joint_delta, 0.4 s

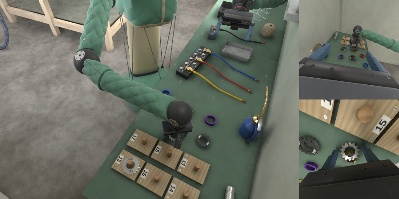R joints 71 26 -66 69 -105 100 47, 947 -150 22, -11 7 -99, -14 -99 -6, 73. L joints 70 62 -61 132 46 -40 -140, 728 143 312, 74 -62 -27, -65 -75 -6, 110. Torso joints 631. Camera 1298 -368 781, -59 17 -79, 28 96 0

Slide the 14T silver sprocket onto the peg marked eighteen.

R499502501505498496501493
